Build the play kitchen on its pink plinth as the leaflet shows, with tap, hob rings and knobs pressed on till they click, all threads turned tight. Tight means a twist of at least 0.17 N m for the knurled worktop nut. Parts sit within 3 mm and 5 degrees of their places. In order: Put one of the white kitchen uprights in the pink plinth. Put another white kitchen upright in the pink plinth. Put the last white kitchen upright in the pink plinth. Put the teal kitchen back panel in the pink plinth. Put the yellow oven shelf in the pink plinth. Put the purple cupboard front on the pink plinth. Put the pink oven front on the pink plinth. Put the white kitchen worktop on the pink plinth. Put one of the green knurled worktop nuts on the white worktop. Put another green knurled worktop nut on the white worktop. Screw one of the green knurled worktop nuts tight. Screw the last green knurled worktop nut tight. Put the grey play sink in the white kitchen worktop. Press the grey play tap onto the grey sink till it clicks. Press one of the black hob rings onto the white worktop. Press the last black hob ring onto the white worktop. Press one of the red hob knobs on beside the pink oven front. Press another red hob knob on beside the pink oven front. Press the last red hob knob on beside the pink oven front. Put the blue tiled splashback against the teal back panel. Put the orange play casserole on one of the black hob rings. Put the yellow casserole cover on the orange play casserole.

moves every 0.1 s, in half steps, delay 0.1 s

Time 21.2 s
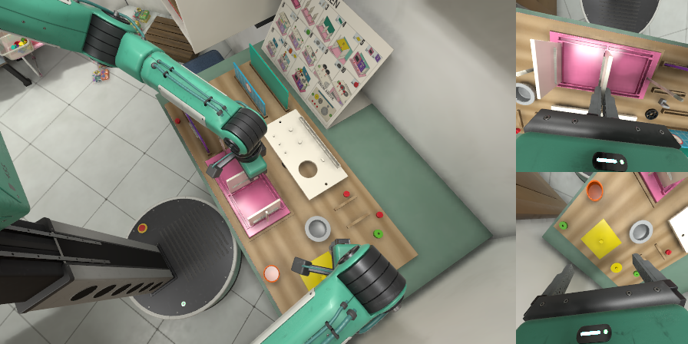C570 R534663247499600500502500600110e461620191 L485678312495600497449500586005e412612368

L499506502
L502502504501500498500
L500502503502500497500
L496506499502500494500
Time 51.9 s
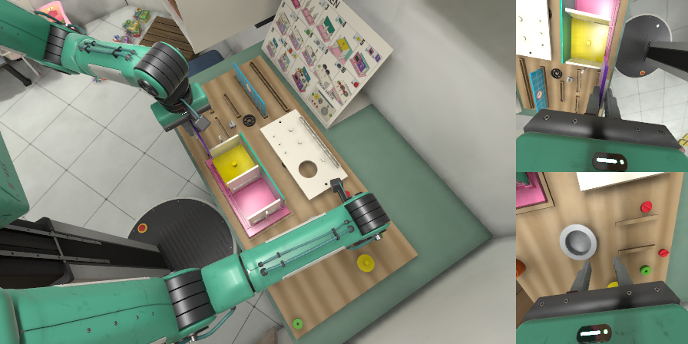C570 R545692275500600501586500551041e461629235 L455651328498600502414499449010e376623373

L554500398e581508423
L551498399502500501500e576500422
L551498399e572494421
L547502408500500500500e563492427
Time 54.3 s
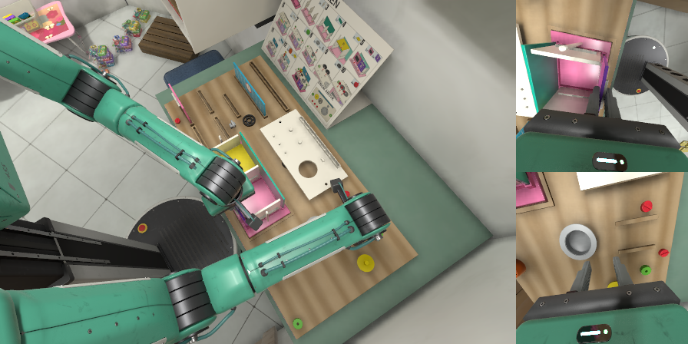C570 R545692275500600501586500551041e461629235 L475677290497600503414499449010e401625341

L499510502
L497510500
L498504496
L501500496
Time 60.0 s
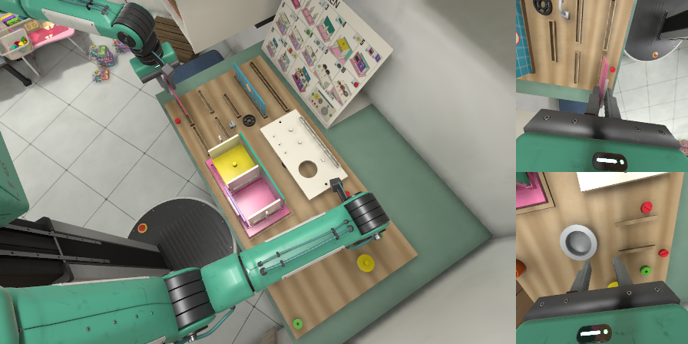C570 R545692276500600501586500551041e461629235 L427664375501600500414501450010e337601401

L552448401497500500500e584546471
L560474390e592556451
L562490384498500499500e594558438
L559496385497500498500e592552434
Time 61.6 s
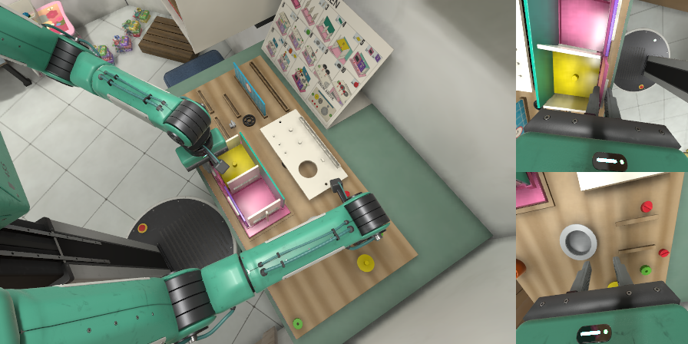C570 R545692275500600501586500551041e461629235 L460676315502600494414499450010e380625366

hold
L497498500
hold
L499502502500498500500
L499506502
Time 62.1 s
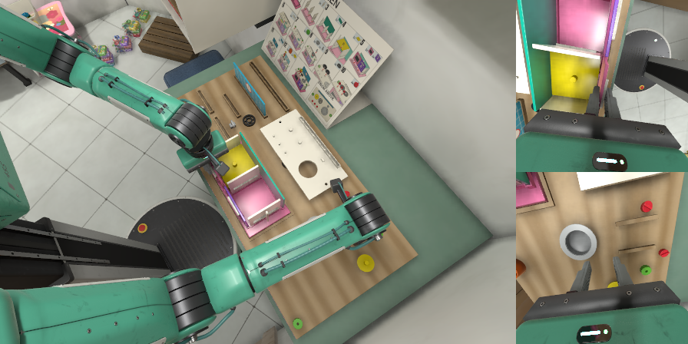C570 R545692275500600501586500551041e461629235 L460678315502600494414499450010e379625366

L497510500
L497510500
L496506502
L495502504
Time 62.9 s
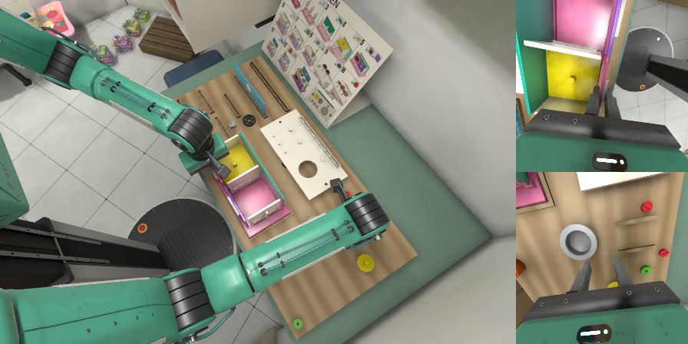C570 R545692275500600501586500551041e461629235 L460681315501600497414499448010e379626365

L501506498504500501500
hold
hold
hold
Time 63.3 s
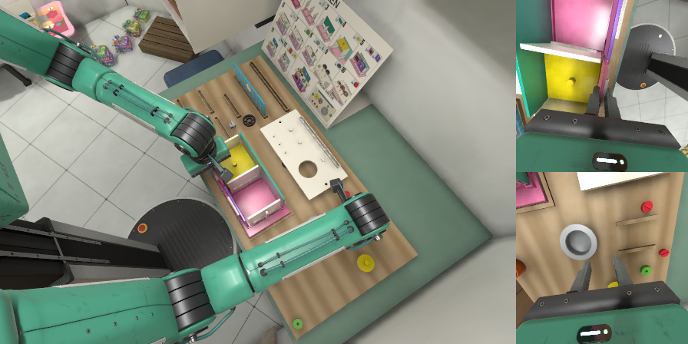C570 R545692275500600501586500551041e461629235 L460682315499600499414499449010e381626364

L499502502500500500513
hold
hold
hold
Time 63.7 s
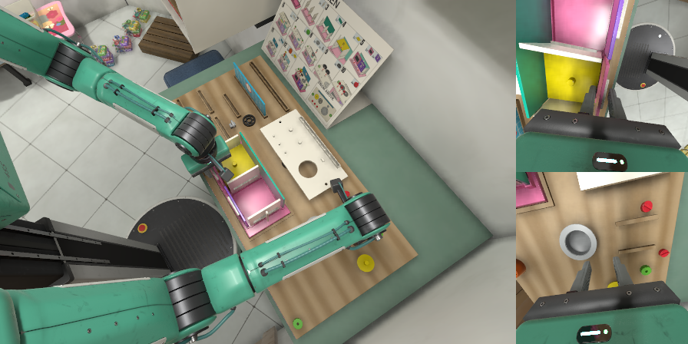C570 R545692275500600501586500551041e461629235 L460683315499600499414499449023e381626364

R495498504 L498492499
R481498526 L497464500e507494510
R465498554 L495434506e510492517
R450498580 L492426527e502490527
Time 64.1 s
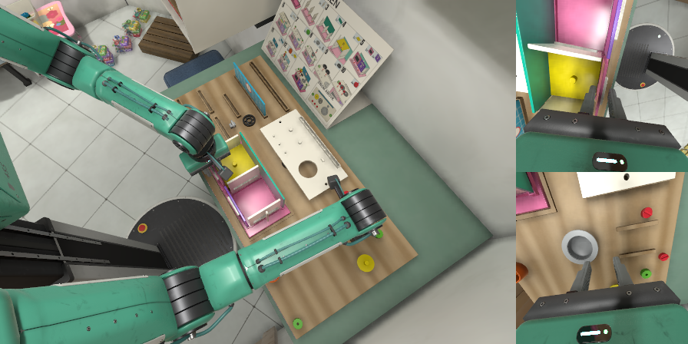C570 R543692279500600501586500551041e460629237 L460677315499600499414499449023e381626365

R442496594 L487436550e493488540
R440496600 L480460583e475482556
R441498598 L475484609e458474569
R442498594 L474496618e451470571
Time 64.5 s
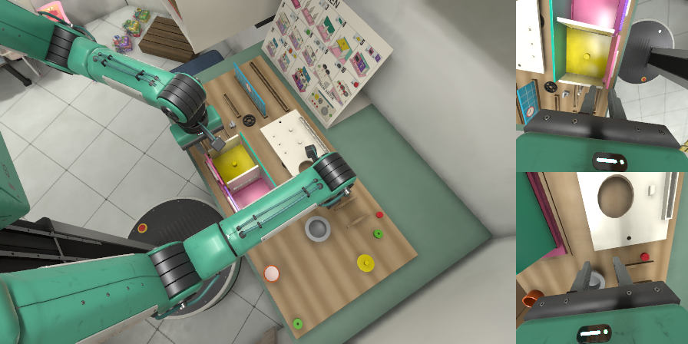C570 R531692300500600501586500551041e454630247 L457666329499600499414499449023e378623374

R446498585 L475498619e451466568
R459498564 L474498621e451464565
R472498541 L475498619501500498500e451460561
R486498519 L475498619e455458556
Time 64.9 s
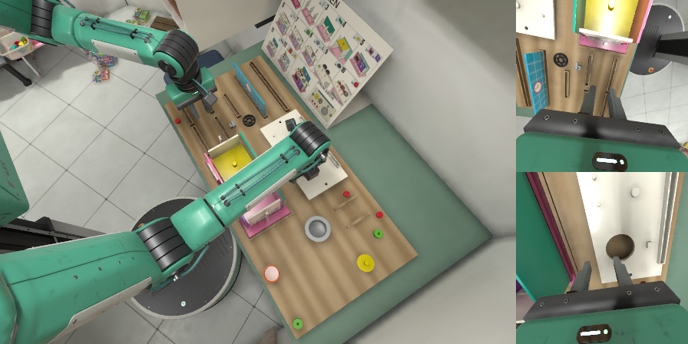C570 R520692317500600500586500551041e449628257 L452666357499600499414499449023e367615389

L475498619e459458552
L476498615e464460545
R500498497 L478498609e470462537
L483498582e480472527
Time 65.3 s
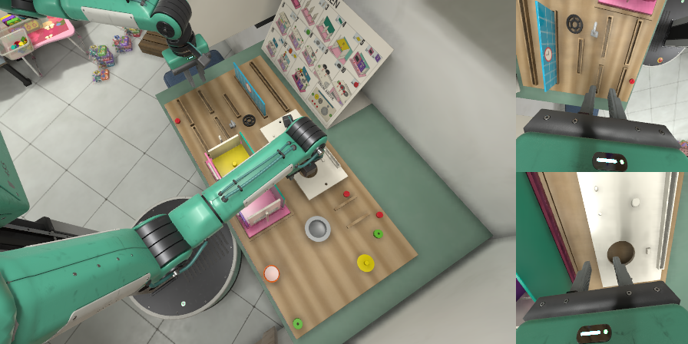C570 R519692318500600501586500551041e448628258 L447666383500600499414499449023e357606401

L487498553
L494498525
L498498506503500500500
L500498497
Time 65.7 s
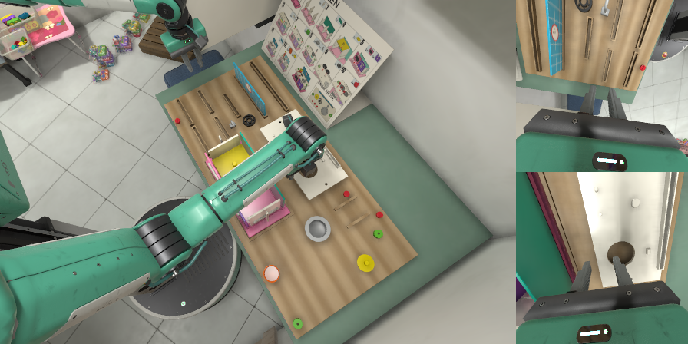C570 R519692319500600501586500551041e448628258 L445666394500600499414499448023e353601405

hold
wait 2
L501498496
L502498494
hold
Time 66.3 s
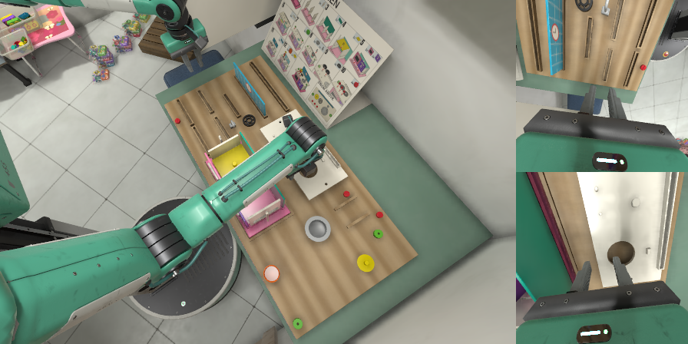C570 R519692319500600501586500551041e448628258 L445666394500600500414500448023e353601405

hold
hold
hold
R498518499
R498536499
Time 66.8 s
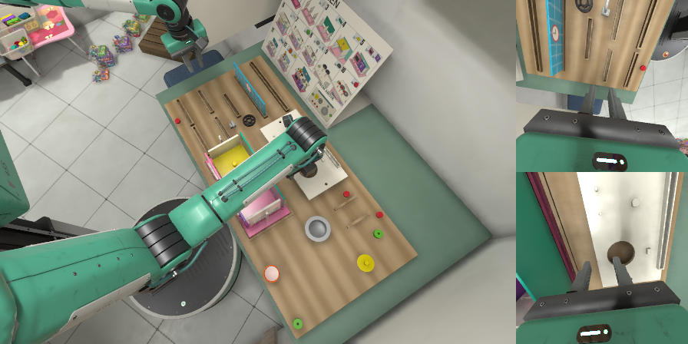C570 R519692319500600501586500551041e448628258 L445666394500600500414500448023e353602405

R500536497
R500528497
R500516497
R500506497501500498460
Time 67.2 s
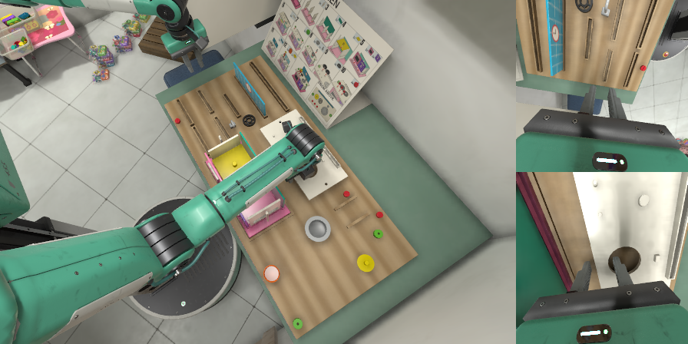C570 R519700319500600500586500551041e449628259 L445666394500600500414500448023e353602405

hold
R500500497500500500500
hold
R500494497
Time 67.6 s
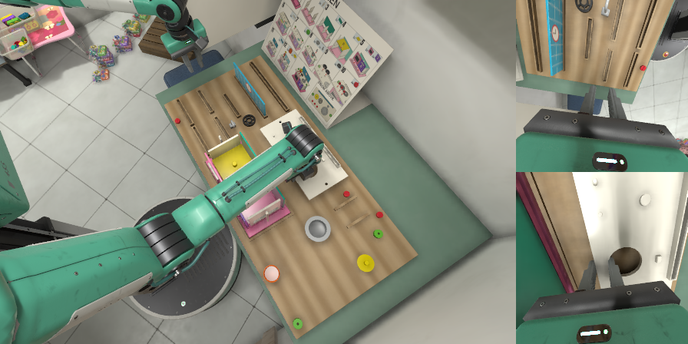C570 R519700319500600501586499551022e449628259 L445666393500600500414500448023e353602405

R500466497e501500496
R497430498e496500495
R490402493e486502495
R480390487
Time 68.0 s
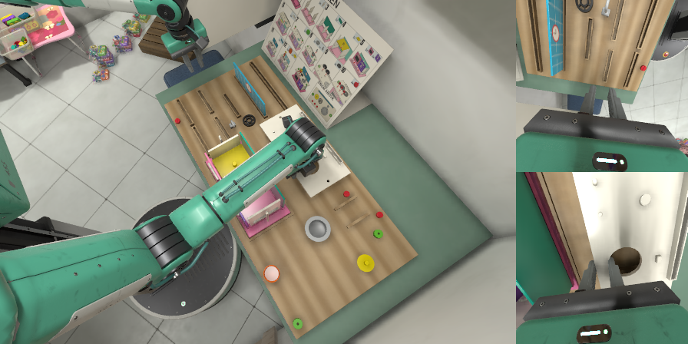C570 R519690318500600500586500552022e448628258 L445666394500600500414500448023e353601405

R461396476
R439412461
R419440449
R406466442e420510450
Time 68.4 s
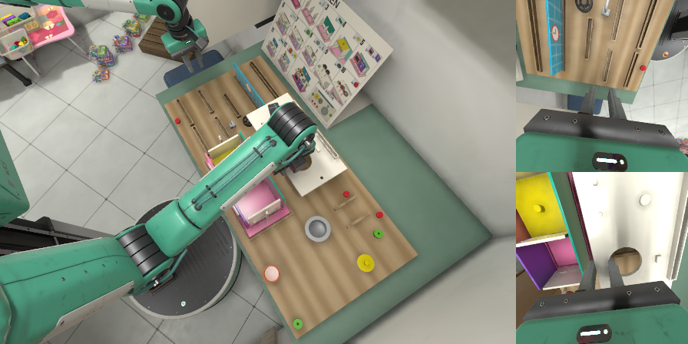C570 R509669312501600501586499551022e439629254 L445666394500600500414500448023e353601405

R400484437e414504438
R398496436e410498437
R405500441e413492439
R416502449e424486445
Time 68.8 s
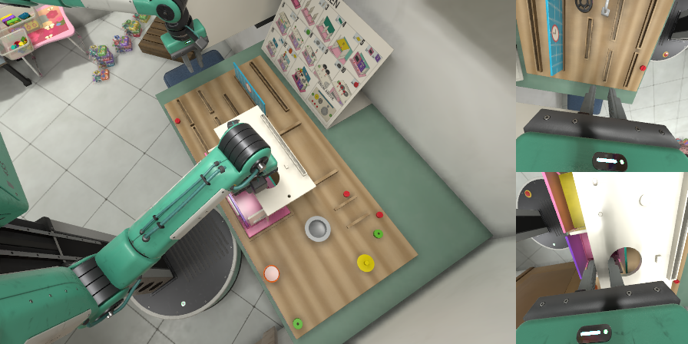C570 R487667299501600501586499551022e419630241 L445666393500600500414500448023e353602405

R442508464
R467514478
R487508490
hold
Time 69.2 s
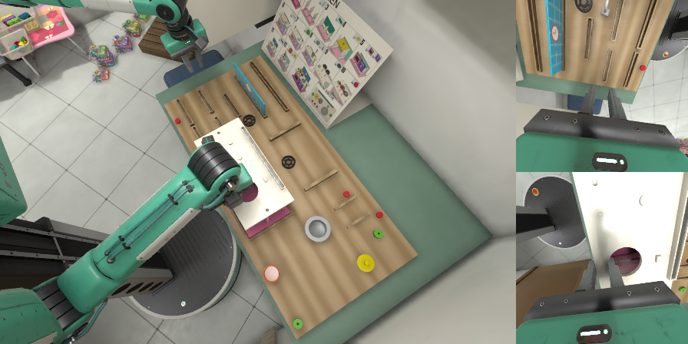C570 R476669292500600500586500551022e406628232 L445666393500600500414500448023e353602405

R500498497
hold
L498498496
hold
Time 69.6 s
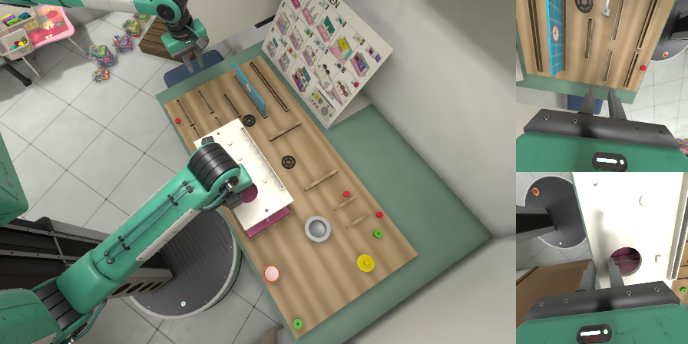C570 R476669292500600500586500551022e406628231 L445666394500600500414500448023e353602405

hold
R502500497
hold
R500498497503500500500
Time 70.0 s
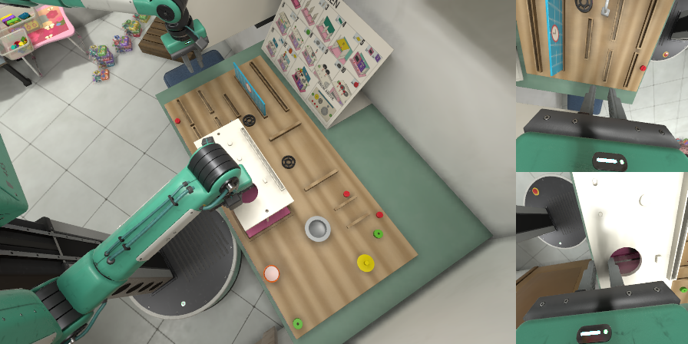C570 R476669292500600500586500551022e406628231 L445667393500600500414500448023e353602405

hold
hold
R500502497
R498506499
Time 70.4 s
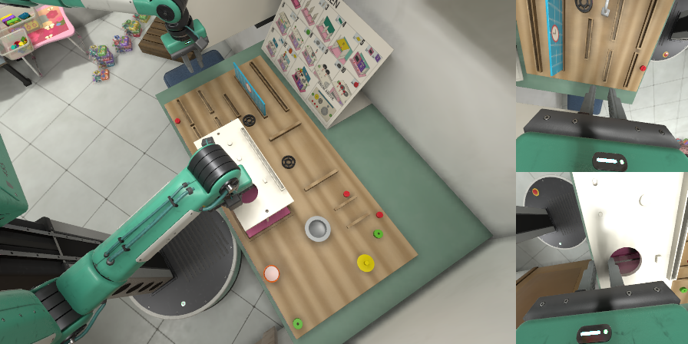C570 R476669292500600501586499551022e406628231 L445666393500600500414500448023e353602405

R498506499
R498506499
R500508497
R500508497
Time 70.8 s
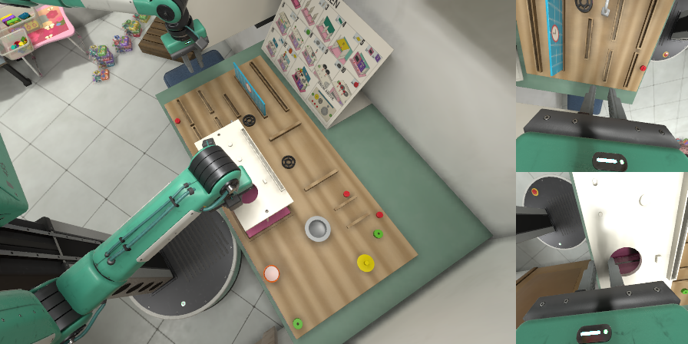C570 R476671292500600501586499551022e406628231 L445667393500600500414500448023e353602405

R500508497
R500508497
hold
hold
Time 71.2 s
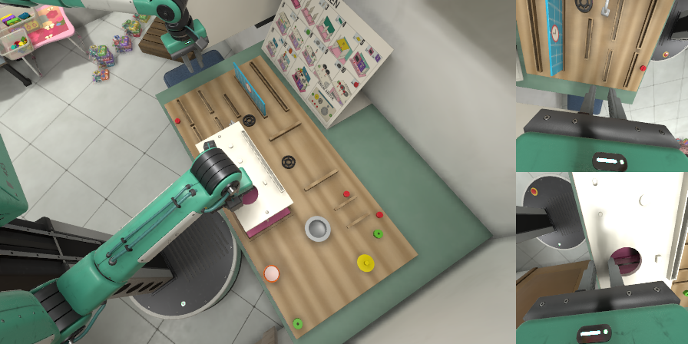C570 R476673292500600501586499551022e406627230 L445667393500600500414500448023e353602405

hold
R500504497
R500512497
R498512499
R498508499
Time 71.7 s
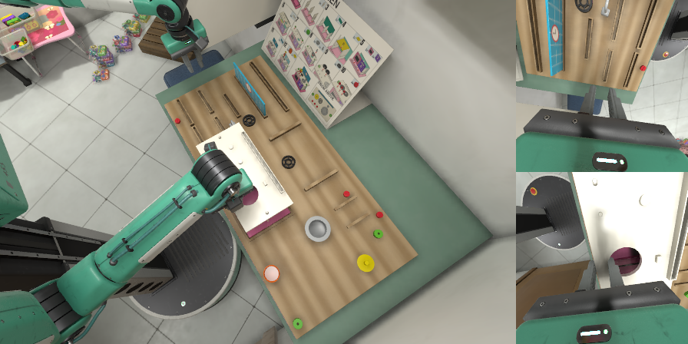C570 R476675292500600501586499551022e405627230 L445667393500600500414500448023e353602405

hold
hold
hold
R500500497500500500514
hold
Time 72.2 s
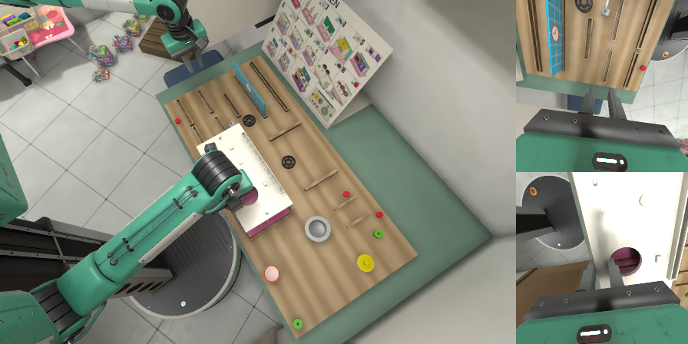C570 R476676292500600501586499551022e405627230 L445667393500600500414500448023e353602405

hold
hold
R500484497
R500458497
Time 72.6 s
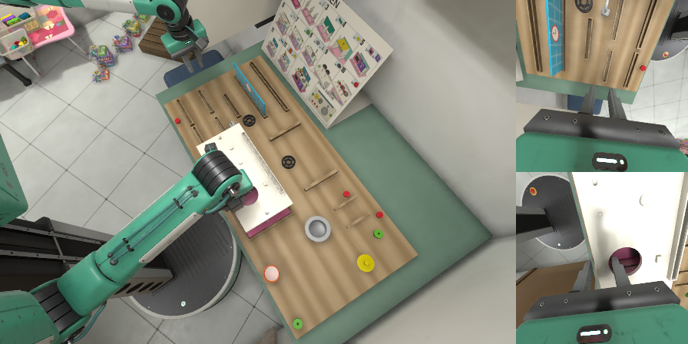C570 R476676292500600501586500551036e405627230 L445667393500600500414500448023e353602404

R511450496e517506508
R530466493
R562484487
R596494482
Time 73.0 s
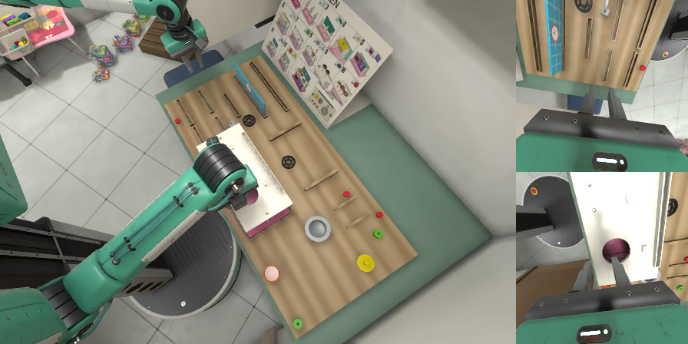C570 R480667291500600501586499551036e408629232 L445666393500600500414500448023e353602405

R617498478
R622498477
R621498476e606506509
R621498476e608500506
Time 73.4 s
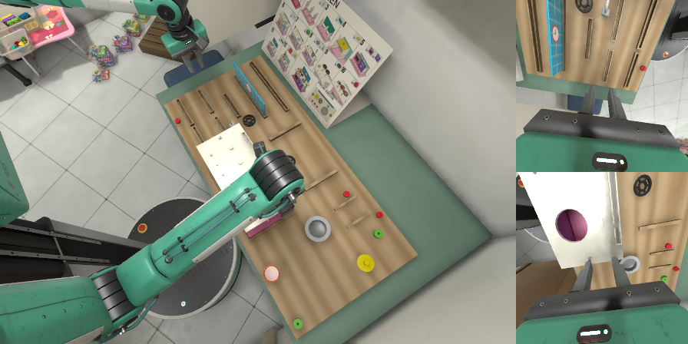C570 R506667287500600501586500551036e427632236 L445667393500600500414500448023e353602405

R621498476500500500503e604496508
R621498476
R621498476
R622496477
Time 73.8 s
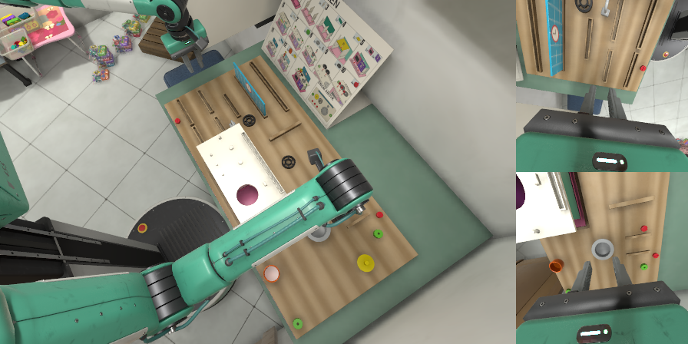C570 R533667282499600500586500551039e451631238 L445666393500600500414500448023e353602405

R621502479
R618512476
R610532477
R596560482
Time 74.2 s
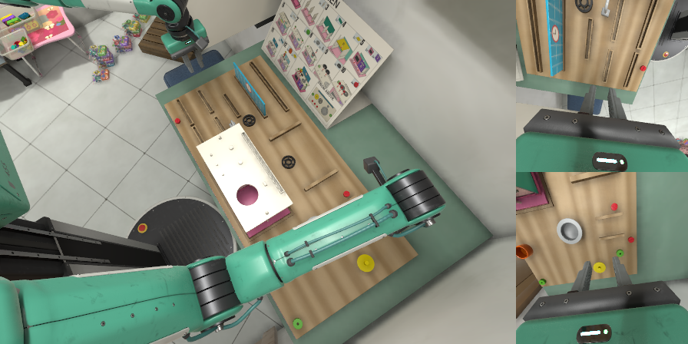C570 R561670278499600500586500551039e473625240 L445666393500600500414500448023e353602405

R570584487
R539602492
R516596495
R502572497
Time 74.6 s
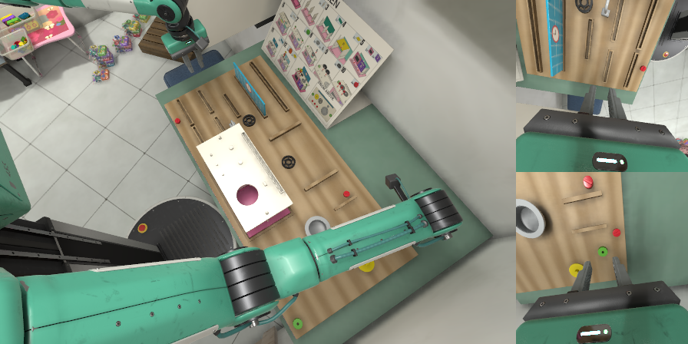C570 R574689275499600500586501551039e487617243 L445666393500600500414500448023e353602405

R496544499
R496518499
hold
hold
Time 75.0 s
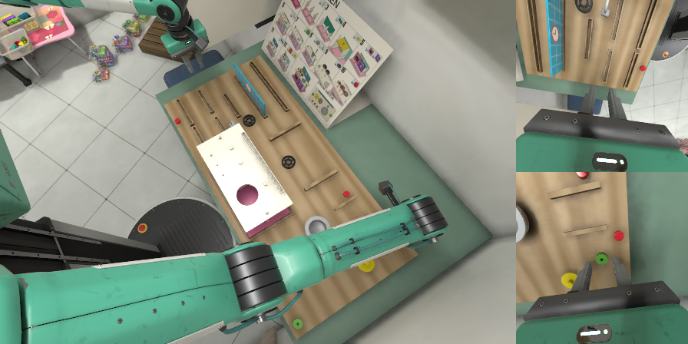C570 R574697275500600500586500551039e490615245 L445666393500600500414500448023e353602405

hold
hold
R497498500
R496498502
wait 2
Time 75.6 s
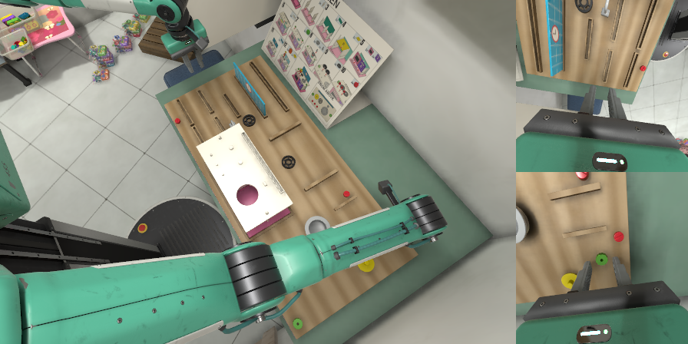C570 R574698276500600500586500551039e490615245 L445666393500600500414500448023e353602405

hold
R498516499
R497532498
R497526498
R498510499
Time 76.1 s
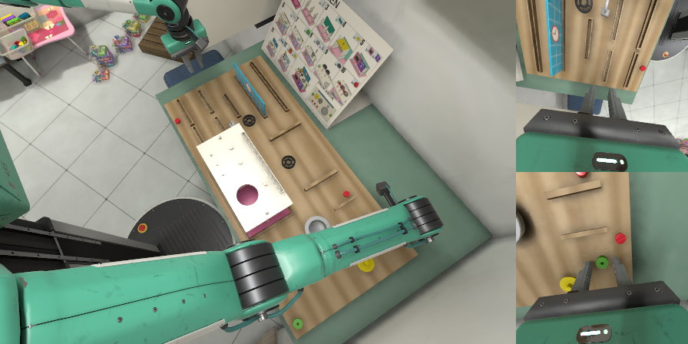C570 R574701275500600500586500551039e491614246 L445666393500600500414500448023e353602405

R498502499
hold
hold
R498498499500500500461
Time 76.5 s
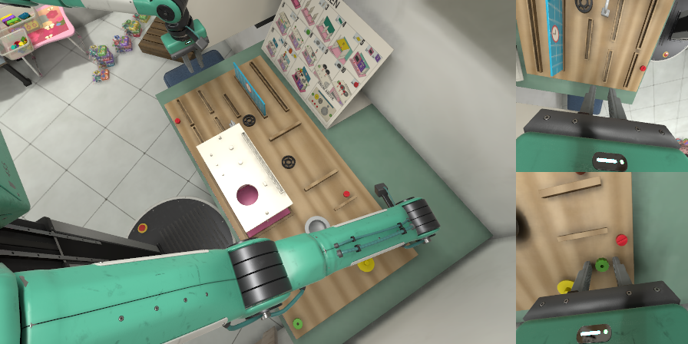C570 R574703275500600500586500551039e492614246 L445666393500600500414500448023e353602405

hold
hold
hold
hold
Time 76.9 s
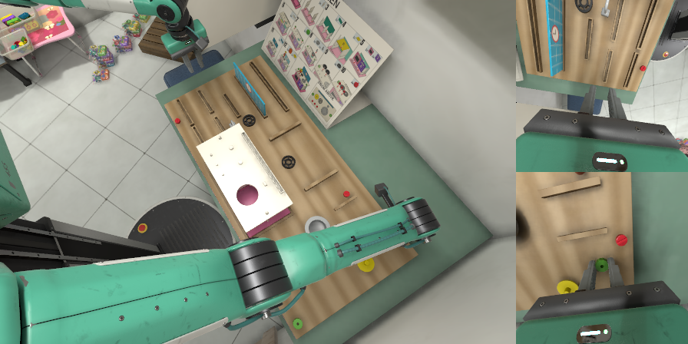C570 R574703276500600500586500551022e492614246 L445666393500600500414500448023e353602405

hold
R497460498
R497420498
R492394501
R481382508500500500500e476516485
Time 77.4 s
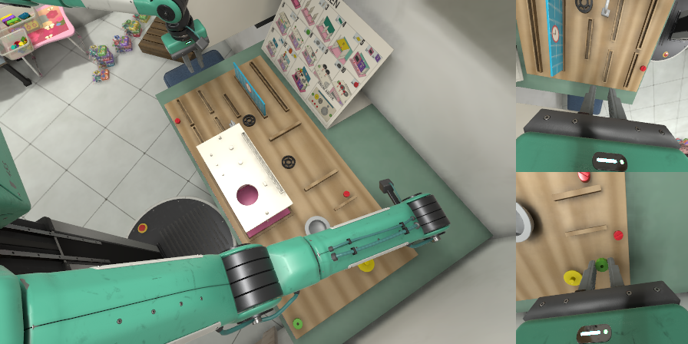C570 R574692275500600500586500552022e489616244 L445666393500600500414500448023e353602405

R459390522
R436404535
R414434548
R398462556
